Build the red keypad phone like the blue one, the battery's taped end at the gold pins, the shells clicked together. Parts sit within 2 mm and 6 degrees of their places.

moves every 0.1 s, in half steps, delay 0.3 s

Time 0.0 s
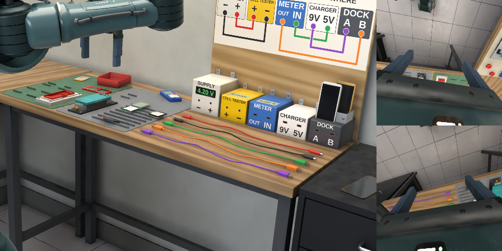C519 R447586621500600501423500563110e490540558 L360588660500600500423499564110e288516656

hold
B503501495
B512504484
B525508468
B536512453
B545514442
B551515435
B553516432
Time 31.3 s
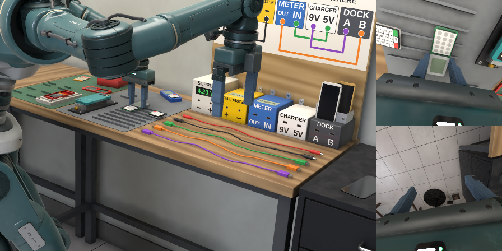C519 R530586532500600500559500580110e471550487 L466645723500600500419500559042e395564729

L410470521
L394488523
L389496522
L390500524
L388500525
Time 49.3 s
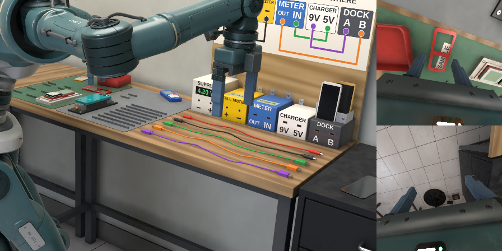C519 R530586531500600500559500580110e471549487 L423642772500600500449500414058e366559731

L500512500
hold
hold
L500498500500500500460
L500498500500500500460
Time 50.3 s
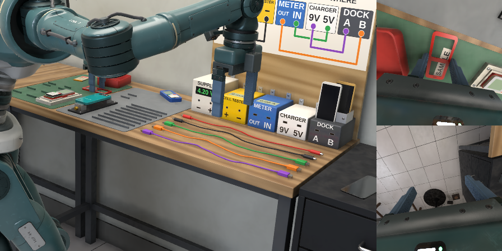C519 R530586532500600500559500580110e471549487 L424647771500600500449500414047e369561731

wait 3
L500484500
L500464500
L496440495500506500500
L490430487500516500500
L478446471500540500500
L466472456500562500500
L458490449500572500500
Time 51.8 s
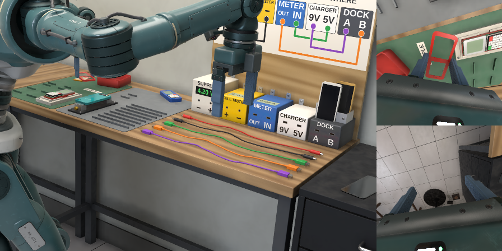C519 R530586531500600500559500580110e471549487 L413632758500600500408500461047e351554727

L460500448499572498500e453490475
L460502448500570500500e455492471
L465508454500562500500
L469520463498550501500
L481528479498532501500
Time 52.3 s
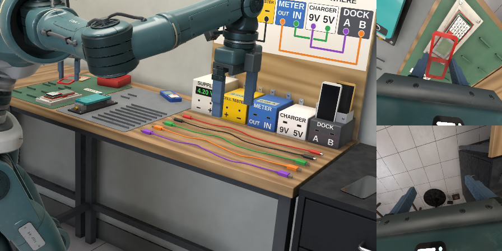C519 R530586532500600500559500580110e471549487 L401632743500600500404500528047e337549720

L493528490500514500500
L499518496500506500500
L499506498
hold
hold
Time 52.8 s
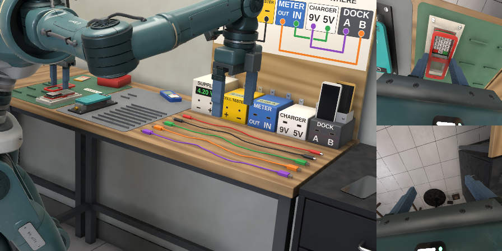C519 R530586532500600500559500580110e471549487 L396638736500600500419500558047e333548717

L500508500506498508500
L502516499511498514500
L504516499509498511500
L500512500
L498510501
L500508500
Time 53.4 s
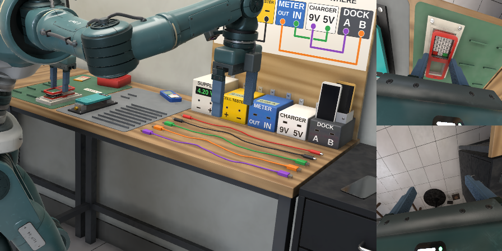C519 R530586531500600500559500580110e471549487 L396640736495600504419493558047e335548719

L500504500
L498502501
L498504501496500495500
L498504501494500492500
L498504501494500492500
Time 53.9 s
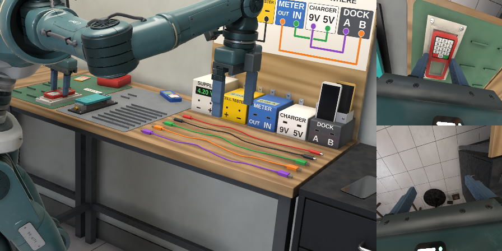C519 R530586531500600500559500580110e471549487 L396642736493600505418491557047e337549720

L498506501494500492500
hold
hold
hold
L500496500
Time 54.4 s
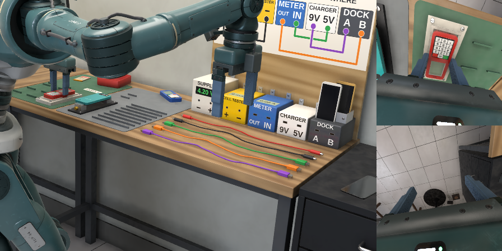C519 R530586531500600500559500580110e471549487 L396643736499600500418499557047e335548719

L500486500
L500480500
L499480498
L500488500
hold
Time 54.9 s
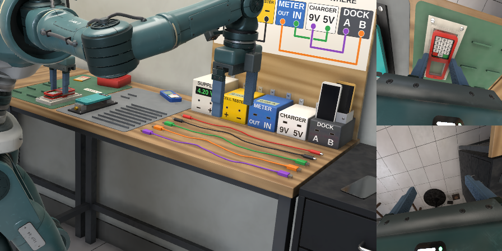C519 R530586532500600500559500580110e471550487 L396641736500600500418500557047e334548718

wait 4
L499500498
hold
hold
hold
L503506500506502508500
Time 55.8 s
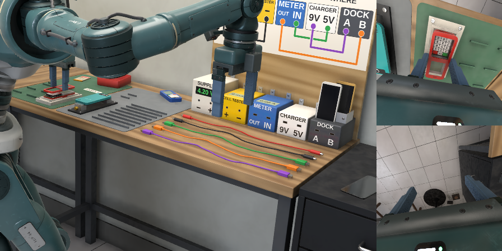C519 R530586532500600500559500580110e471549487 L396639736500600500418500557047e333547717

L504514499511502514500
L504514499509500511500
L500512500
L500510500
L500508500
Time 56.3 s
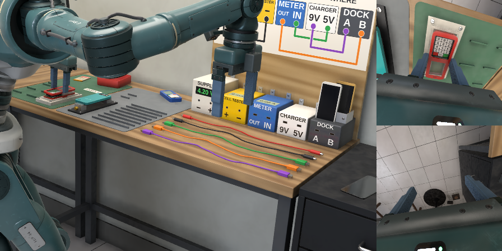C519 R530586532500600500559500580110e471549487 L396641736493600505419492558047e336548719

L498504501
L497504502
L497506502498500497500
L497506502496500491500
L498506501494500489500
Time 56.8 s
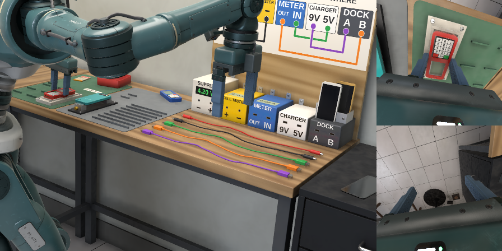C519 R530586531500600500559500580110e471549487 L396642736493600505419491557047e337549720

L498506501494500492500
hold
L498506501
hold
hold
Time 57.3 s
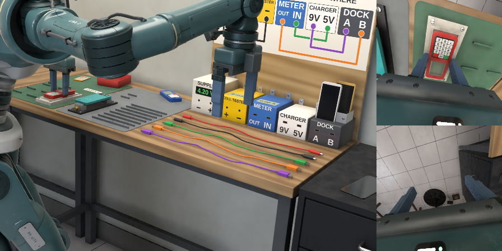C519 R530586531500600500559500580110e471549487 L396643736500600500418499558047e335548719

L500498500
L500488500
L500482500
L499480498e490502493
L499488498
L500496500
hold
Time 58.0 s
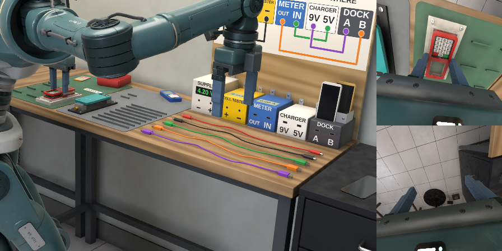C519 R530586532500600500559500580110e471550487 L396640736500600501418499557047e334547718

hold
L500506503494502492500
L498512504488502484500
L498514504491500489500
L501512502
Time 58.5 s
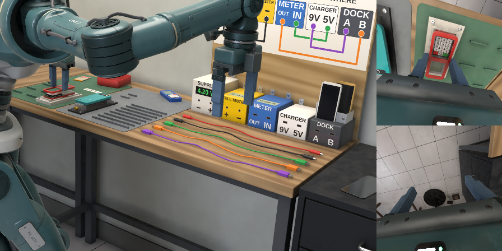C519 R530586531500600500559500580110e471549487 L396639736500600500418500558047e333548717

L500510500
L500508500
L502504499
L503502498
L503504498502500503500
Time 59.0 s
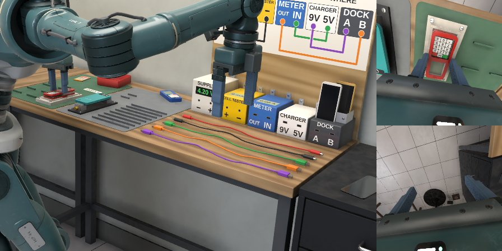C519 R530586531500600500559500580110e471549487 L395642737507600495419508558047e332547717

L503504500505500506500
L501504502506500508500
L501504502506500508500
L500504500
L500504500
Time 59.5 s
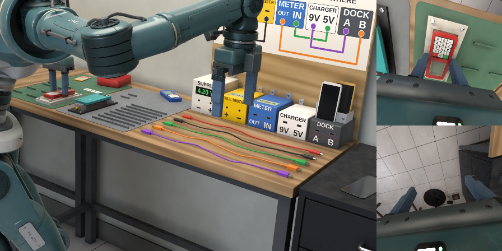C519 R530586531500600500559500580110e471549487 L396643736503600498419504558047e333548718

hold
hold
L500494500
L500486500
L500480500
L499480498501500502500
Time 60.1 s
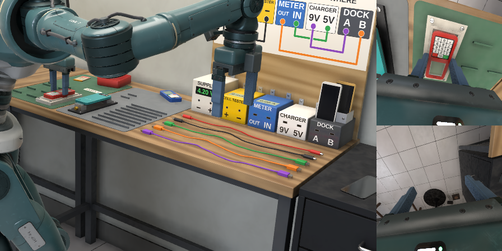C519 R530586531500600500559500580110e471549487 L396643736500600500419500558047e335548718

L499488498
hold
hold
L501508502494498492500
L500514503489498486500
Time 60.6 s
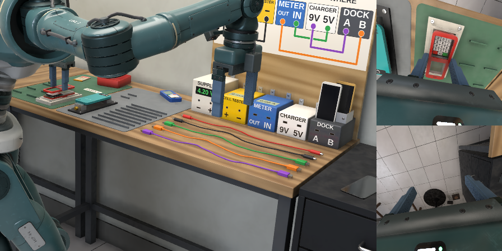C519 R530586531500600500559500580110e471549487 L396639736500600500419500558047e333547717

L500514503491500489500
L500512500
L500510500
L500508500
L502504499
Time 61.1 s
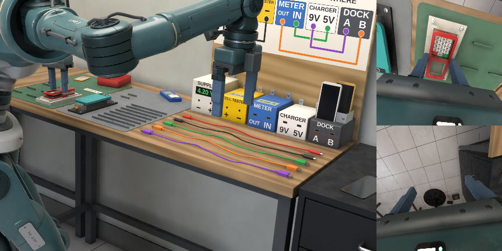C519 R530586532500600500559500580110e471549487 L396641737507600494419509557047e332547717

L502502499
L502504499504498502500
L503504500506498505500
L503506500506500508500
L503506500506500508500
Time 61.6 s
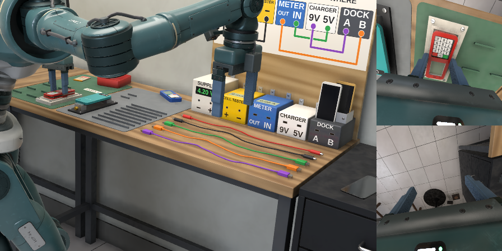C519 R530586531500600500559500580110e471549487 L396642736506600495419508557047e333547717

L500506500505500504500
hold
hold
L500496500
L500486500
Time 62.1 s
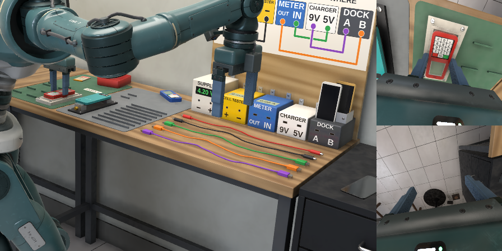C519 R530586531500600500559500580110e471549487 L396643736500600499418500557047e335548719

L500480500
L500480500501500502500
hold
hold
hold
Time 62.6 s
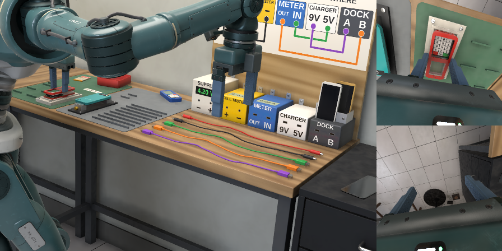C519 R530586531500600500559500580110e471549487 L396640736500600500418500558047e333547718

L497506500494500492500
L497512500489500486500e488504491
L498514501491500489500
L500512500
L500510500
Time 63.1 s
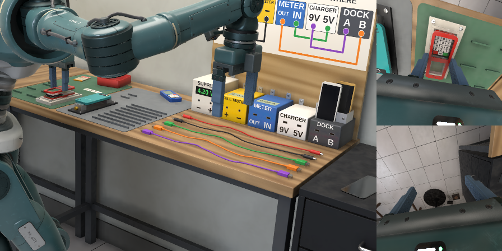C519 R530586531500600500559500580110e471549487 L395640736503600497418505557047e333547717

L500506500
L502504499
hold
L502504499502500503500
L502504499506500508500
